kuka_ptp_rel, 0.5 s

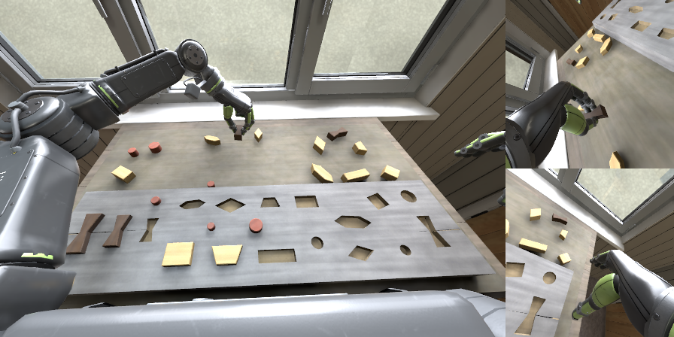R joints 114 113 -75 127 -90 90 -159, 280 -471 160, 1 0 -100, 99 -16 1, 96, tips 15 -12 123, 21 106 124, 4 106 125, -13 107 122, -28 104 102. L joints 94 23 -85 70 118 -71 -48, 533 19 85, 1 0 -100, 4 100 0, 9, tips 15 -33 124, 24 -56 125, 7 -58 125, -10 -40 61, -21 -40 55. Torso joints 245. Base. Head -2 51. Camera 97 -5 428, 63 -2 -78, -4 -100 0

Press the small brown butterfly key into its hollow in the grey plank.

R: PTP_REL {A1 0.04, A2 -0.24, A3 0.30, A4 -0.27, A5 0.16, A6 0.32, A7 -0.02}
L: PTP_REL {A1 5.08, A2 20.01, A3 -0.58, A4 29.55, A5 1.29, A6 2.18, A7 11.23}
L: GRIP(0.0)
L: SET_ring({ring_x 0.1, ring_y -0.5, ring_z -1.3})
L: SET_little({little_x -0.6, little_y -0.2, little_z -3.4})
SET_torso({t1 -2.1})
